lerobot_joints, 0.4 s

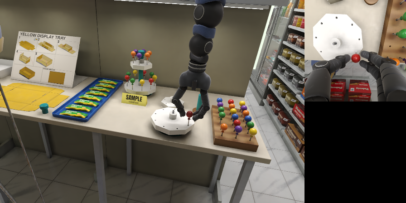R joints -40 123 -49 121 5 -6 -135, 245 -722 69, 1 0 -100, -41 -91 -1, 27, tips 0 -25 176, 15 24 178, -15 24 177. Torso joints 881. Base. Camera -384 -432 464, 87 -19 -46, -19 -98 5
{"j1.pos": -39.9, "j2.pos": 123.3, "j3.pos": -49.4, "j4.pos": 120.7, "j5.pos": 4.6, "j6.pos": -6.1, "j7.pos": -135.2, "grip.pos": 17, "thumb_x.pos": 0.0, "thumb_y.pos": -25.2, "thumb_z.pos": 176.1, "index_x.pos": 15.2, "index_y.pos": 24.2, "index_z.pos": 178.1, "middle_x.pos": -15.2, "middle_y.pos": 23.6, "middle_z.pos": 177.5, "t1.pos": 881.0, "forward.pos": 0.0, "left.pos": 0.0, "turn_left.pos": 0.0}

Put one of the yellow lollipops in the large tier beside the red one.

{"j1.pos": -37.2, "j2.pos": 126.3, "j3.pos": -52.6, "j4.pos": 122.6, "j5.pos": 5.8, "j6.pos": -4.8, "j7.pos": -135.1, "grip.pos": 18, "thumb_x.pos": 0.0, "thumb_y.pos": -26.2, "thumb_z.pos": 177.1, "index_x.pos": 15.2, "index_y.pos": 23.6, "index_z.pos": 178.0, "middle_x.pos": -15.2, "middle_y.pos": 24.4, "middle_z.pos": 178.4, "t1.pos": 881.1, "forward.pos": 0.0, "left.pos": 0.0, "turn_left.pos": 0.0}
